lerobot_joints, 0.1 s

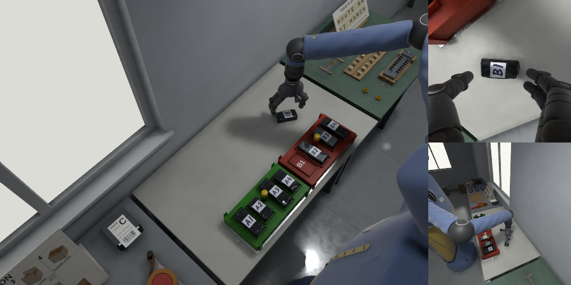R joints 95 53 -114 95 -70 1 71, 766 -435 72, 0 0 -100, 48 87 0, 108, tips 0 -66 177, 15 64 178, -15 64 178. Torso joints 760. Base. Camera 153 425 1402, 44 -31 -84, -64 -76 -6
{"j1.pos": 94.9, "j2.pos": 53.0, "j3.pos": -113.9, "j4.pos": 95.0, "j5.pos": -69.9, "j6.pos": 1.0, "j7.pos": 70.5, "grip.pos": 71, "thumb_x.pos": 0.0, "thumb_y.pos": -66.4, "thumb_z.pos": 176.5, "index_x.pos": 15.2, "index_y.pos": 64.1, "index_z.pos": 178.2, "middle_x.pos": -15.2, "middle_y.pos": 64.0, "middle_z.pos": 178.2, "t1.pos": 759.6, "forward.pos": 0.0, "left.pos": 0.0, "turn_left.pos": 0.0}

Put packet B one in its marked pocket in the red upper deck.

{"j1.pos": 94.8, "j2.pos": 53.1, "j3.pos": -113.9, "j4.pos": 95.1, "j5.pos": -69.8, "j6.pos": 0.8, "j7.pos": 70.5, "grip.pos": 71, "thumb_x.pos": 0.0, "thumb_y.pos": -66.3, "thumb_z.pos": 176.6, "index_x.pos": 15.2, "index_y.pos": 63.7, "index_z.pos": 178.1, "middle_x.pos": -15.2, "middle_y.pos": 63.9, "middle_z.pos": 178.2, "t1.pos": 759.5, "forward.pos": 0.0, "left.pos": 0.0, "turn_left.pos": 0.0}
